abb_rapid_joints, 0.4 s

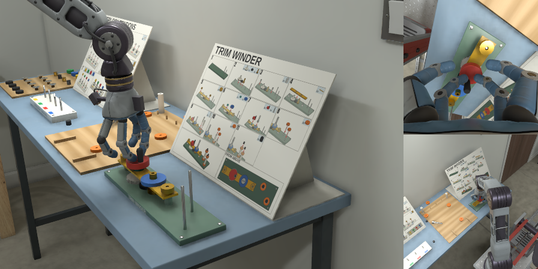R joints 124 24 106 -1 47 -62, 15 -441 892, -4 -3 -100, 49 -87 1, 50, tips 18 -33 132, 18 33 132, -18 13 144, -18 -13 144. Torso joints 300. Base. Camera -1006 -36 1335, 81 -47 -35, -51 -86 -4
MoveAbsJ [123.6,23.5,106.4,-1.3,47.3,-62.1], vmax, fine, tool0;
g_MoveTo 49.8;
Set_thumb [17.9,-32.9,131.6];
Set_index [18.4,32.9,131.7];
Set_middle [-18.4,13.2,144.3];
Set_ring [-18.4,-13.4,144.2];
Set_torso [299.9];
Set_base [0.0,0.0,0.0];

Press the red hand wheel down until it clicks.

MoveAbsJ [123.7,23.9,105.8,-1.0,48.3,-62.5], vmax, fine, tool0;
g_MoveTo 49.6;
Set_thumb [18.0,-32.8,131.6];
Set_index [18.4,33.6,131.5];
Set_middle [-18.4,12.9,145.8];
Set_ring [-18.4,-13.0,145.8];
Set_base [-0.1,0.1,0.0];
